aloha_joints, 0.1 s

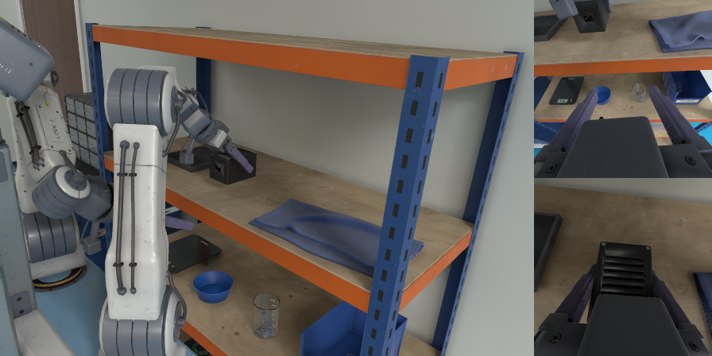R joints -45 6 102 -45 46 69, 709 68 64, 71 0 -70, 0 -100 0, 70. L joints -100 -11 140 -58 82 130, 453 -17 25, 87 7 -49, 8 -100 0, 80. Torso joints 791. Camera 22 -665 410, 69 63 -36, 69 -72 5
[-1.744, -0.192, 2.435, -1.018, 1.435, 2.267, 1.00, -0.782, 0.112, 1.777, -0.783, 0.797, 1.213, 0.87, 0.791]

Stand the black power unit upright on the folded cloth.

[-1.743, -0.192, 2.437, -1.018, 1.434, 2.268, 1.00, -0.756, 0.071, 1.760, -0.755, 0.851, 1.178, 0.75, 0.791]
